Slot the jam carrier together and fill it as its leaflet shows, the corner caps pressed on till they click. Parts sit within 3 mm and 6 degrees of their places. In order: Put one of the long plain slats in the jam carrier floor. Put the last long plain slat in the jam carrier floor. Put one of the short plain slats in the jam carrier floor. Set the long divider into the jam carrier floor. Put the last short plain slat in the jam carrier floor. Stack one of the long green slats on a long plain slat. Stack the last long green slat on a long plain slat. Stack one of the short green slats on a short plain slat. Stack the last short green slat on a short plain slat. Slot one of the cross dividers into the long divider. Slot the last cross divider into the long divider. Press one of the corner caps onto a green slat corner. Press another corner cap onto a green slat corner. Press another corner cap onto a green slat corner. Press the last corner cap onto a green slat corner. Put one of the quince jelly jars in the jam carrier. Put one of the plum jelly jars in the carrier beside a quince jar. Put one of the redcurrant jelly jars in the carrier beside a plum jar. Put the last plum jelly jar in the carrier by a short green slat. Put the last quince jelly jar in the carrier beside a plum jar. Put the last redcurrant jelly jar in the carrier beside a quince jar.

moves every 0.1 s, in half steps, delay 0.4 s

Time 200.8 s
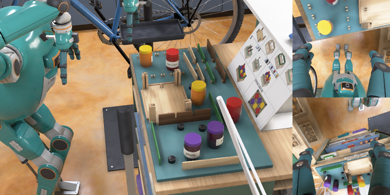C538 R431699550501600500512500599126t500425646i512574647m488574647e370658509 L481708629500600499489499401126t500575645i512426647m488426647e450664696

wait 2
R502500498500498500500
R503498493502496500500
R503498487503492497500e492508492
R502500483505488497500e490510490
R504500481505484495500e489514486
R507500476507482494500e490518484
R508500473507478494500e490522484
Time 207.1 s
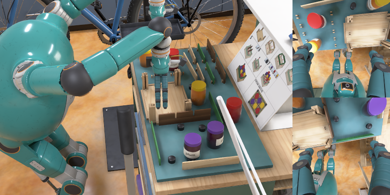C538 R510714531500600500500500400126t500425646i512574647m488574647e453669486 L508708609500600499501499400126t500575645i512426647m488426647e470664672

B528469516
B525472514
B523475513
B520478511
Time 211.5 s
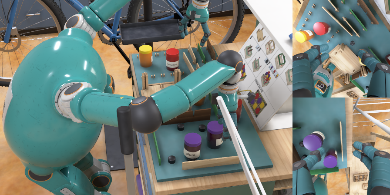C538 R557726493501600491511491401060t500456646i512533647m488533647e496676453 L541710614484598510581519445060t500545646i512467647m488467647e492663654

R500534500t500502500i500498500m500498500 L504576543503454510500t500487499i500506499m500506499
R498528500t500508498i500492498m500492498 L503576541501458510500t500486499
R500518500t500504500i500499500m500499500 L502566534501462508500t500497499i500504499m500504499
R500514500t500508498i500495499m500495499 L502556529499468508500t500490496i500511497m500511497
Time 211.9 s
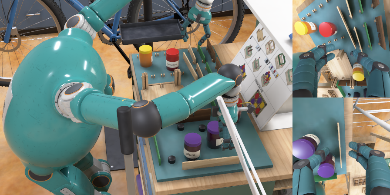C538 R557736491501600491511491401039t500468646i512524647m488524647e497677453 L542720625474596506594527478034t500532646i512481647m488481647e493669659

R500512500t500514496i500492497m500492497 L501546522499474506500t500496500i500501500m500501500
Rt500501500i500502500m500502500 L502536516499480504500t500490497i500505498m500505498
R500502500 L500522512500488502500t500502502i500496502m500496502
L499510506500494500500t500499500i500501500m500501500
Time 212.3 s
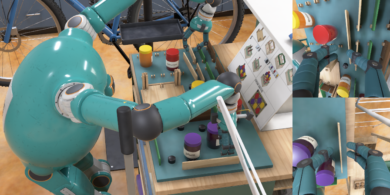C538 R557742492501600491511491401027t500475645i512520646m488520646e497679452 L542736633466594497594534508018t500521645i512485646m488485646e494677664

Lt500493497i500506498m500506498
Lt500500501i500497501m500497501
Li500496501m500496501
L500504500
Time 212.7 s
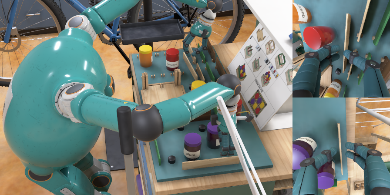C538 R557743492501600491511491401024t500479645i512520646m488520646e497679452 L542743636464593492591537520009t500515644i512489646m488489646e494680666

L500516500
L498532500500500502500
L498540500
L500542500e504514501
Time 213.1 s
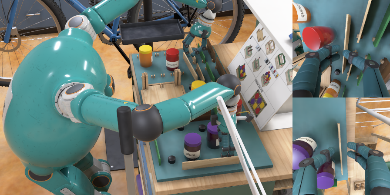C538 R557743491501600491511491401027t500477645i512521646m488521646e497679452 L542743636464593492591537520007t500513644i512488646m488488646e494680666

L500534500e502506498
L500524498
hold
L500504502
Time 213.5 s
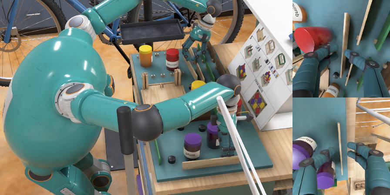C538 R557743491501600491511491401027t500477645i512521646m488521646e497679452 L542749636463593492590537520012t500515645i512486646m488486646e494683667

L500500502
hold
Lt500496500i500504500m500504500
hold
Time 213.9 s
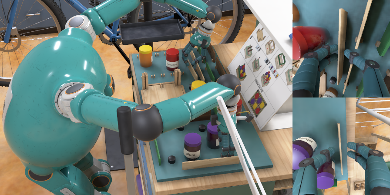C538 R557743491501600491511491401027t500477645i512521646m488521646e497679452 L542754636463593492591538520012t500515645i512486646m488486646e495684666

Lt500495500i500505500m500505500
Lt500495500i500505500m500505500
Lt500496500i500505500m500505500
Lt500499500i500501500m500501500
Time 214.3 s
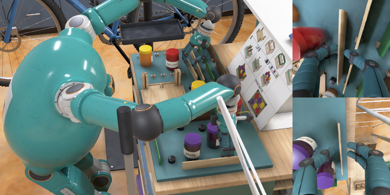C538 R557743491501600491511491401027t500477645i512521646m488521646e497679452 L542754636464593492591537520007t500513645i512488646m488488646e495684666

Lt500490495i500508496m500508496
Lt500479488i500515492m500515492
Lt500472482i500521488m500521488
Li500520489m500520489
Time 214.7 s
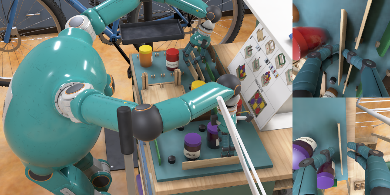C538 R557743491501600491511491401027t500477645i512521646m488521646e497679452 L542754636464593492591537520002t500511646i512491647m488491647e495684666

L500498500t500474484
L500486500i500520490
L498466498
L493438491498500498500
L485414480
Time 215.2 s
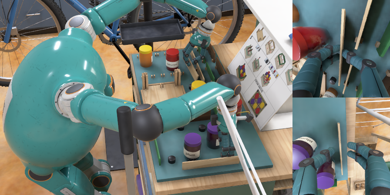C538 R557743492501600491511491401027t500477645i512521646m488521646e497679452 L542754636464593492591537520000t500508644i512492646m488492646e495684666

L469398460501502496500
L452400439501504494500
L434416417499504492500
L424442405499502492500e468446496
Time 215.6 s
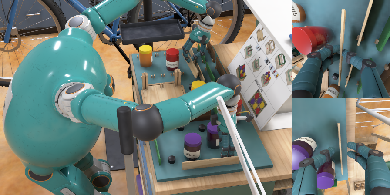C538 R557743492501600491511491401027t500477645i512521646m488521646e497679452 L541744634465593491591536520000t500508644i512492646m488492646e492678667

L419468399499504490500
L419488397499504490500
L419498397497504492500
L419500399497504492500
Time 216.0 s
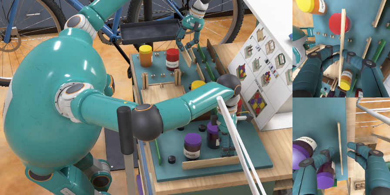C538 R557743491501600491511491401027t500477645i512521646m488521646e497679452 L529725620470595492593531518000t500508644i512492646m488492646e485666667

L422502403499502492500
L429506412499502492500e502466452
L445520430497504494500e503476458
L460534450497502496500
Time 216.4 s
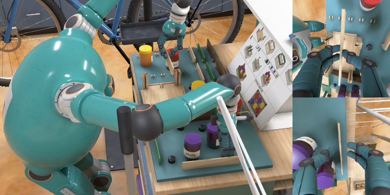C538 R557743492501600491511491401027t500477645i512521646m488521646e497679452 L511722597477597493596524515000t500508644i512492646m488492646e484659662

L479534473
L491524489
L498516498
hold
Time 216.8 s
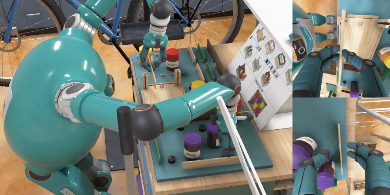C538 R557743491501600491511491401027t500477645i512521646m488521646e497679452 L498725580483598493598518512000t500508644i512492646m488492646e485654653

hold
hold
L500500498501502492500
L501502496500502488500
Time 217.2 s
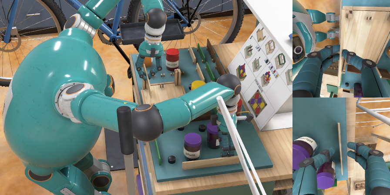C538 R557743492501600491511491401027t500477645i512521646m488521646e497679452 L496730578483598492598517513000t500508644i512492646m488492646e486654652

L501508496499500492500
L500512500
L500514502498500498500
L500514502
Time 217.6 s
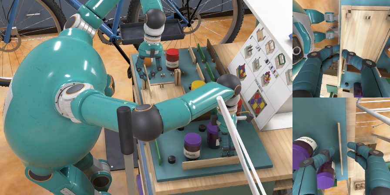C538 R557743491501600491511491401027t500477645i512521646m488521646e497679452 L496730577488599493598513512000t500508644i512492646m488492646e485653651

L500514502500500500500
L500512502504500501500
L500508500506500501500
L502508498508500501500
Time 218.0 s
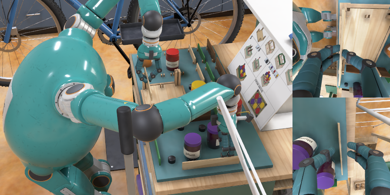C538 R557743492501600491511491401027t500477645i512521646m488521646e497679452 L496733577490599491599511512000t500508644i512492646m488492646e486654652

L500508498506500501500
L500506498506500501500
hold
hold
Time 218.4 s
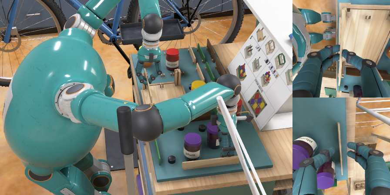C538 R557743491501600491511491401027t500477645i512521646m488521646e497679452 L496735577489599495599511512000t500508644i512492646m488493646e487654649

L500500500
hold
R500504500t500503500i500497500m500497500 L500502500
R500516500t500504500i500496500m500496500 L500514500
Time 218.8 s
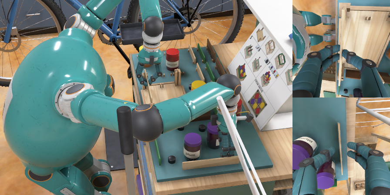C538 R557743492501600491511491401027t500477645i512521646m488521646e497679452 L496736577489599498599511513000t500508644i512492646m488492646e488654647

R500532500 L500528500
R502540500t500504500i500496500m500496500 L500540500
R502542500t500504500i500496500m500496500 L500548500
R500534500t500504500 L498550500
R500522500t500504500i500496500m500496500 L498544500
R500510500t500504500i500496500m500496500 L500534500
